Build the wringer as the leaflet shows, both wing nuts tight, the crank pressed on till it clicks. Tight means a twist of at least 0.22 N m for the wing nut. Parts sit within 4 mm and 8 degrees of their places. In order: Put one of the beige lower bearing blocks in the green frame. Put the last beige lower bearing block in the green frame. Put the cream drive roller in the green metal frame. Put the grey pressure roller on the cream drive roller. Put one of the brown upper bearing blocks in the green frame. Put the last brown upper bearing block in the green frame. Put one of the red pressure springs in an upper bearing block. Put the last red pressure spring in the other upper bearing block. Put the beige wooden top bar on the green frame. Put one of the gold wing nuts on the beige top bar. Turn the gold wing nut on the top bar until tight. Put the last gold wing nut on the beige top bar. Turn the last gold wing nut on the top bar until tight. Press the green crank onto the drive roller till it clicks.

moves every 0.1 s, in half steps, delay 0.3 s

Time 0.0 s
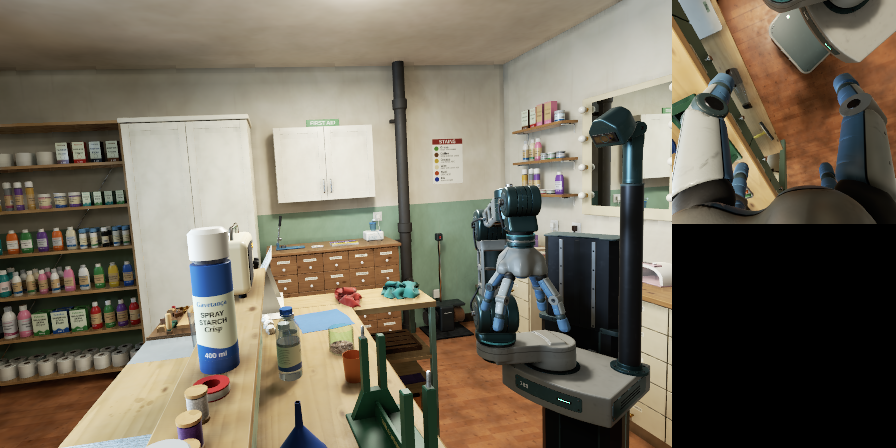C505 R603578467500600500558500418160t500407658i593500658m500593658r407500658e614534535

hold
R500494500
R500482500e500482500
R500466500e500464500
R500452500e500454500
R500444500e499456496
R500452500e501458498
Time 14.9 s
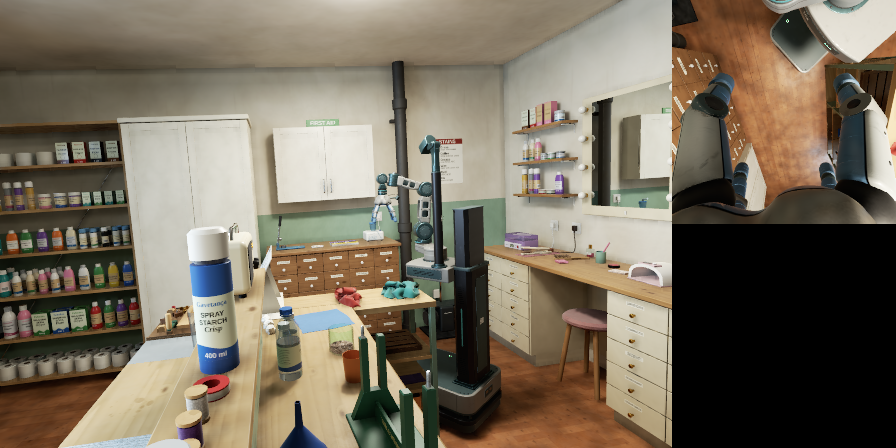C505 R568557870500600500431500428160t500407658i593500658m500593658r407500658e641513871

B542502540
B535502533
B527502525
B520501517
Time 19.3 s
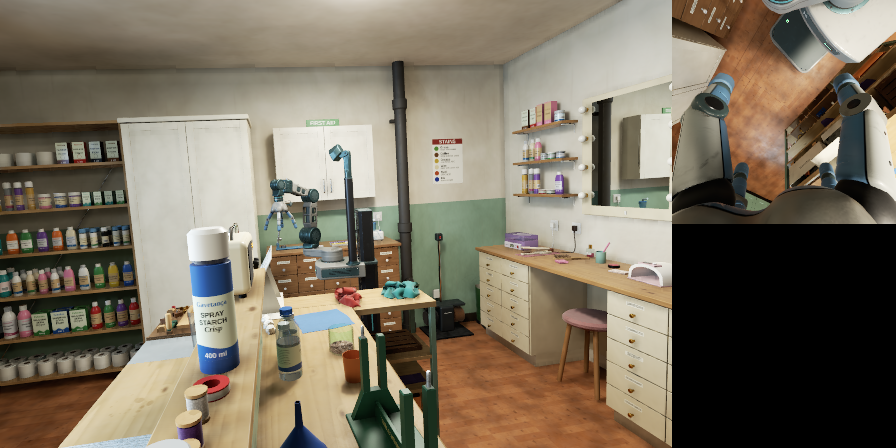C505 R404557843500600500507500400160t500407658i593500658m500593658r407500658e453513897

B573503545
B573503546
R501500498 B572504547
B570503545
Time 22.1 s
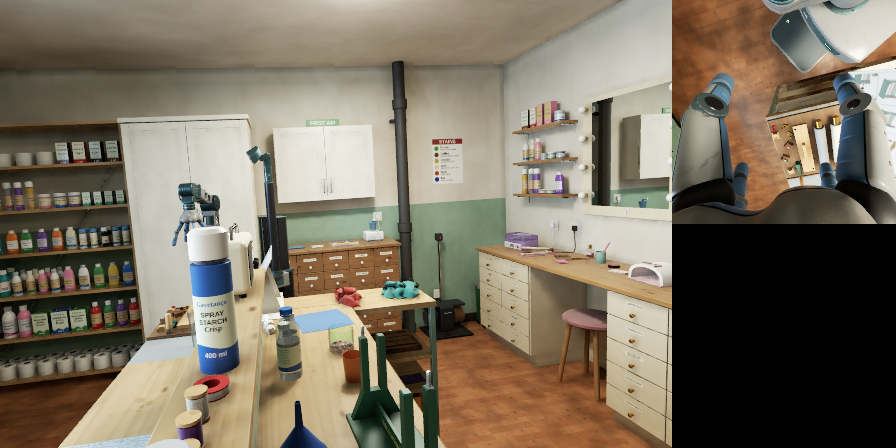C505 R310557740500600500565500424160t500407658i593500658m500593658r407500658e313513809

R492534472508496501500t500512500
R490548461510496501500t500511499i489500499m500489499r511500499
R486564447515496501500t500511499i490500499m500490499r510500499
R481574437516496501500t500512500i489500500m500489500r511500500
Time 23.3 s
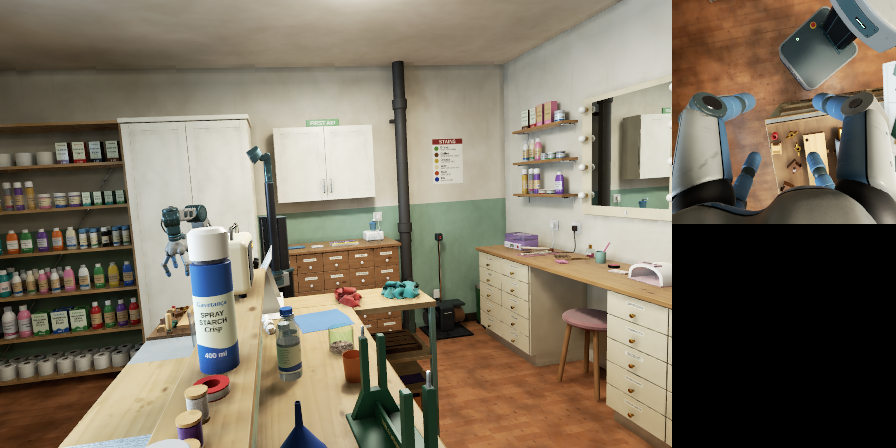C505 R302591713498596527572520433104t500439657i562500657m500562658r438500658e306524768

R486568442514496503500t500498500i503500500m500503500r497500500
R489556452510496501500
R492538466506496500500
R494522479504498501500
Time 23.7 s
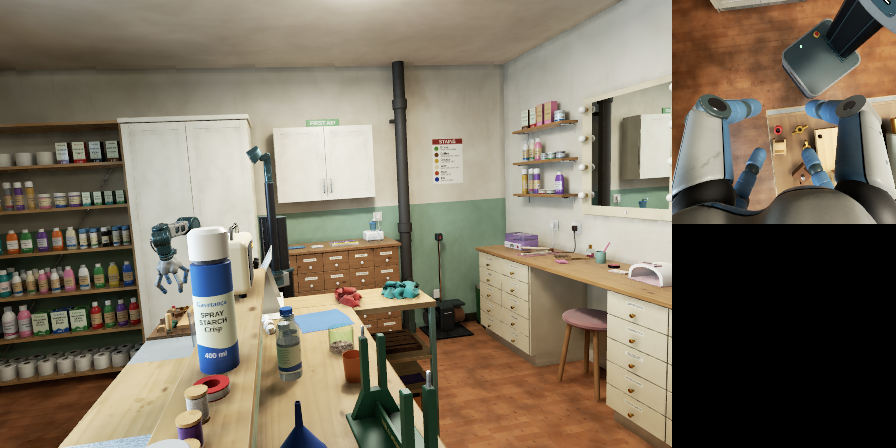C505 R298608700498592539574528439085t500447657i551500657m500551657r449500657e303539746

R497510491
hold
hold
hold
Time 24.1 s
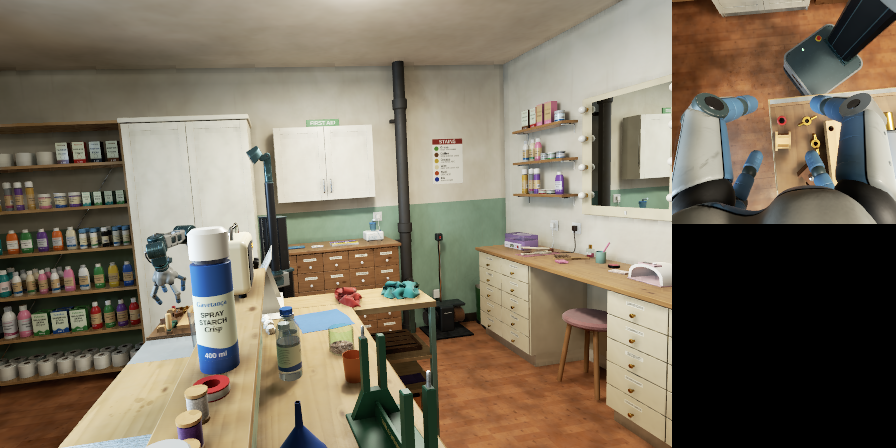C505 R296615694497590544575531442097t500442657i558500657m500558657r442500657e303548735

hold
R500502500t500506500i494500500m500494500r506500500
R500504500t500512500i488500500m500488500r512500500
R501508498t500512500i488500500m500488500r512500500
R501514498t500512500i488500500m500488500r512500500
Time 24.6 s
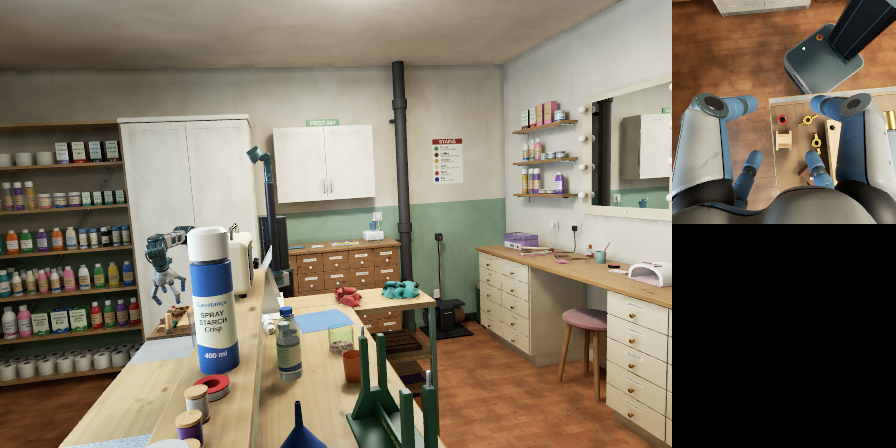C505 R296615694497590544575531442097t500442657i558500657m500558657r442500657e303549734

R500518500t500501500i499500500m500499500r501500500
R500518500t500504499i493500499m500493499r507500499
R498518499t500504500i495500500m500495500r505500500
R500520500t500504500i495500500m500495500r505500500
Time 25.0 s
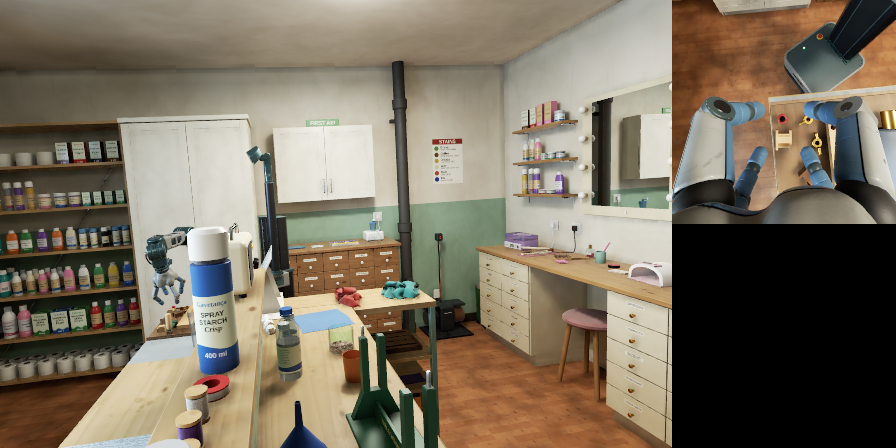C505 R296617693497590544575531442072t500455657i546500657m500546657r454500657e303551734

R500526500t500500501i499500500m500499500r501500500
R500530500t500504499i492500498m500492498r508500498
R500530500t500500501i499500500m500499500r501500500
R500526500t500505499i493500499m500493499r507500499
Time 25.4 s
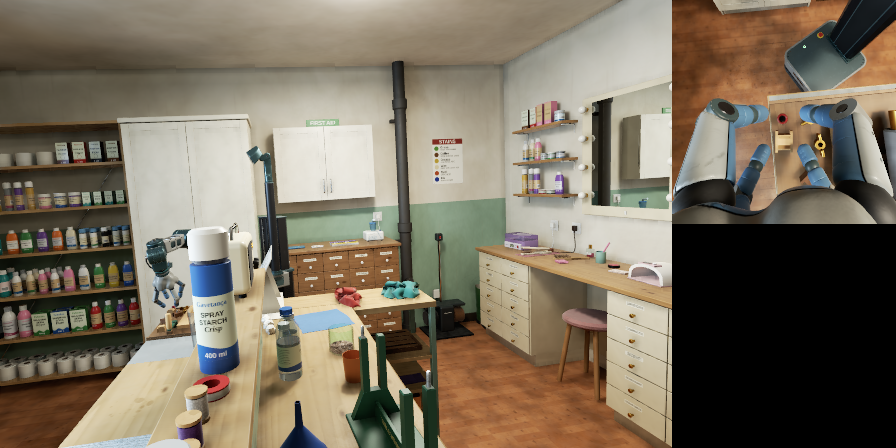C505 R296621693497590544575531442062t500460657i541500657m500541657r459500657e302554734

R500518500t500500501i501500501m500501501r499500501
R500510500i502500501m500502501r498500501
R500504500
R500502500
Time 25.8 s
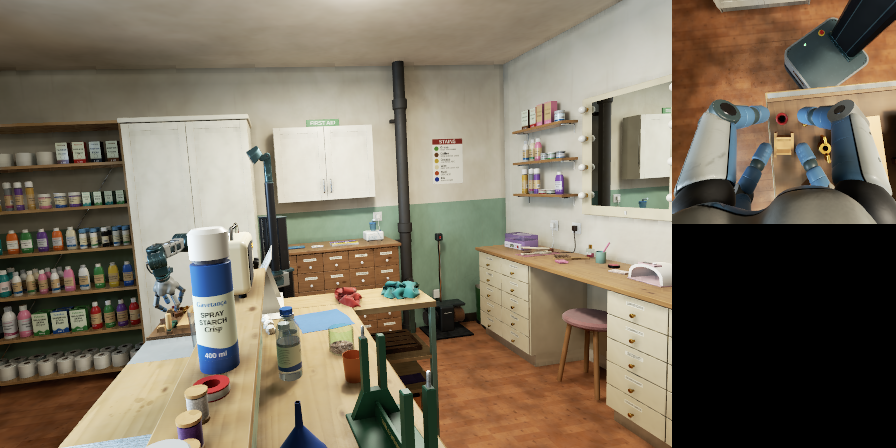C505 R296627693497590544575531442056t500461657i537500657m500537657r463500657e302559733

hold
hold
Rm500497501r503500501
hold
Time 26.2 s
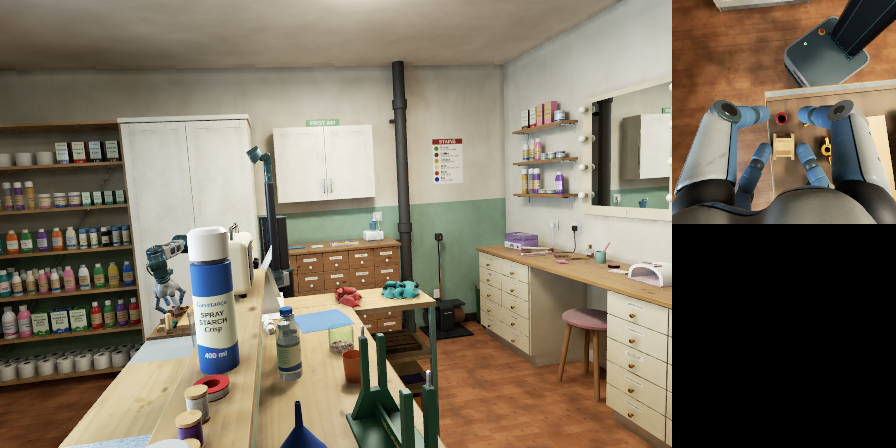C505 R296629693497590544575531442058t500462658i538500657m500538657r462500657e301560733

Rm500497501r503500501
Rm500495500r505500500
Rm500495499r505500499
Rm500494499r506500499
Rm500494499r506500499
hold
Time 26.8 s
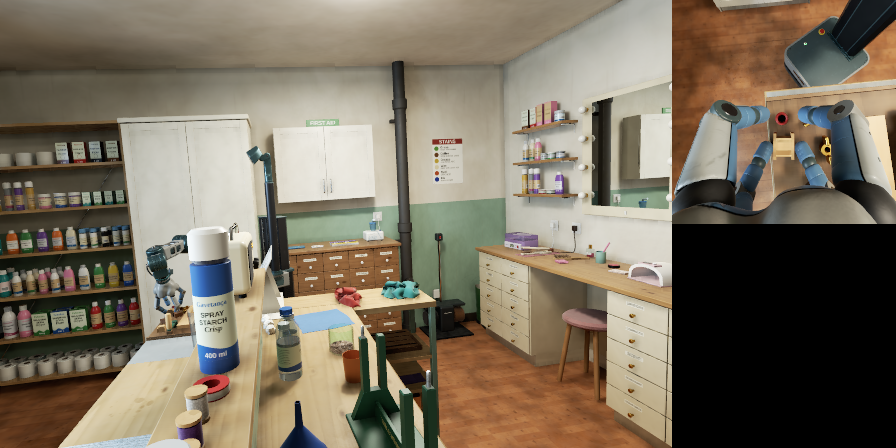C505 R296629693497590544575531442054t500461658i538500657m500535658r465500658e301560733

Rm500494499r506500499
Rm500493498r507500498
Rm500492498r508500498
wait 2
R500498500
R500492500
R501478503
R501460504
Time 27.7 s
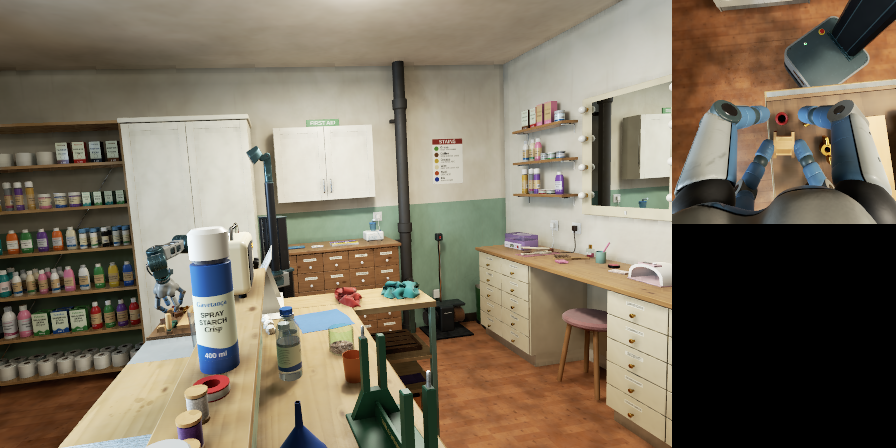C505 R296629693497590544575531442050t500461658i538500657m500531659r469500659e301560733

R503436511499504502500
R504418520499508504500
R508404532494510504500
R511398542491512503500
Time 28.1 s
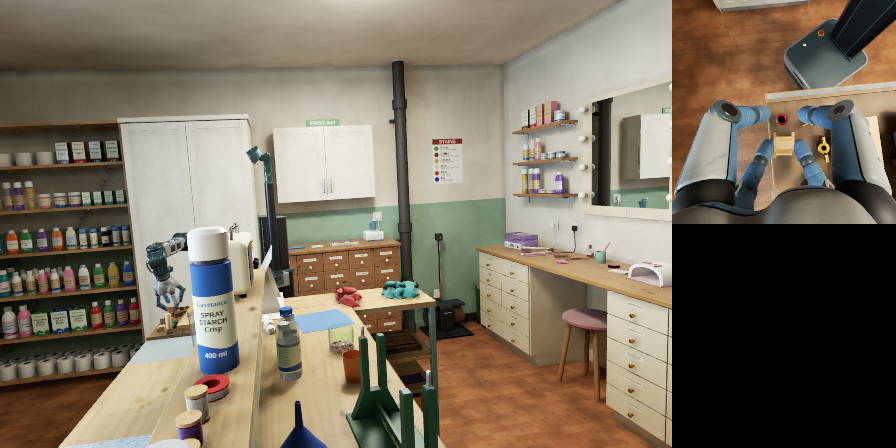C505 R296624694497590544575531442050t500462658i538500657m500531659r469500659e302556734

R515398551482514503500
R517402556478514503500
R519404563474512502500
R522408566473512499500
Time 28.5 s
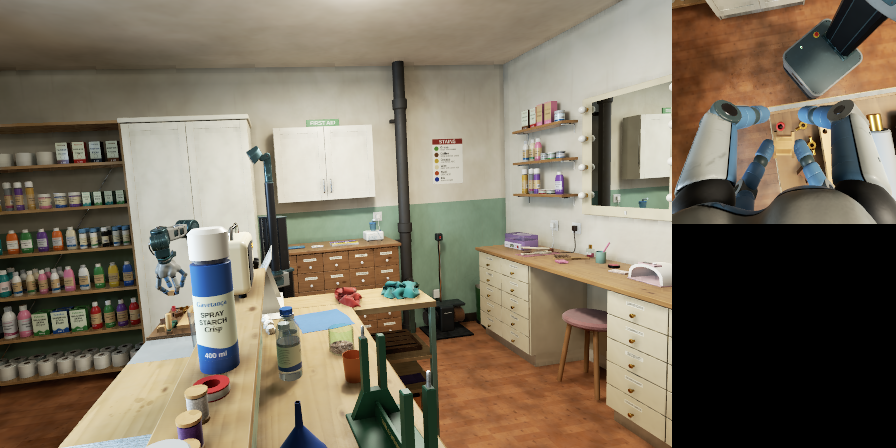C505 R298605699497592540570530435050t500462658i538500657m500531659r469500659e304539743

R525414571471512499500
R527420572473512499500
R526428568477510499500
R523442556482510498500
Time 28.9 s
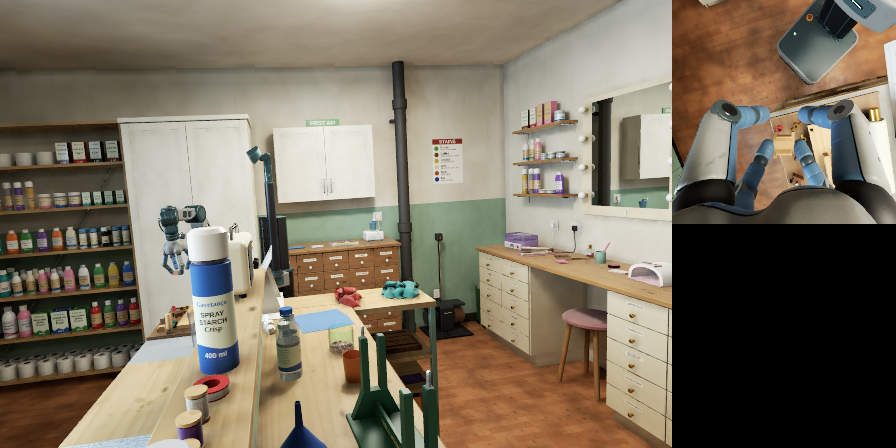C505 R302585712498598522563518425050t500462658i538500657m500531659r469500659e307523768

R518462540486506497500
R510478527492504497500
R504490512
R501496503501500498500
